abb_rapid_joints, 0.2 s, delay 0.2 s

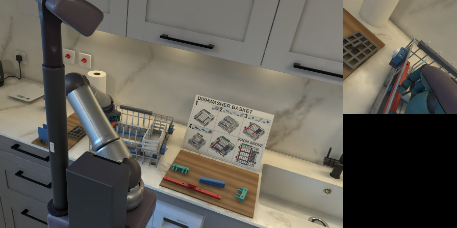R joints -67 54 -45 88 44 17 0, 577 346 67, 3 3 -100, 99 14 3, 21, tips 15 23 124, 15 72 125, 7 45 63, -10 42 56, -22 42 51. Torso joints 785. Base. Camera -625 -316 900, 85 23 -47, 33 -94 13
MoveAbsJ [-66.7,54.0,-44.6,87.8,44.3,17.4,0.4], vmax, fine, tool0;
g_MoveTo 20.8;
Set_thumb [15.0,22.6,124.3];
Set_index [14.9,71.7,125.1];
Set_middle [6.7,45.0,62.7];
Set_ring [-10.0,42.3,56.1];
Set_little [-22.0,42.1,51.0];
Set_torso [784.5];
Set_base [0.0,0.0,0.0];

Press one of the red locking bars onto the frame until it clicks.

MoveAbsJ [-66.3,54.4,-43.9,87.8,44.5,16.7,0.1], vmax, fine, tool0;
g_MoveTo 5.6;
Set_thumb [16.4,42.7,119.2];
Set_index [17.4,52.3,120.2];
Set_middle [6.7,45.0,62.6];
Set_ring [-10.4,41.8,56.6];
Set_little [-21.6,42.2,51.2];
Set_base [0.0,0.2,0.0];
